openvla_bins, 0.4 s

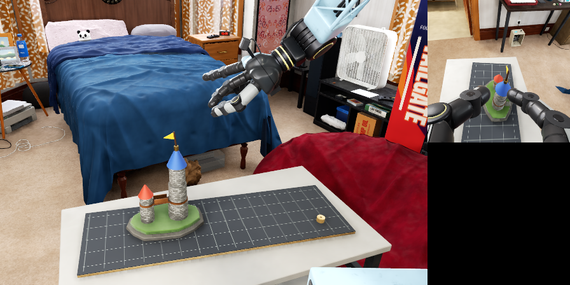R 10 -94 885, -81 56 18, -16 -51 85, 23, tips 0 -24 176, 30 121 160, 0 22 178, -30 125 157. Camera 706, 2 -89 -45

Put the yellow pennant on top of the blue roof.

131 128 127 128 128 128 40 128 128 128 128 127 129 128 128 128 128 128 128
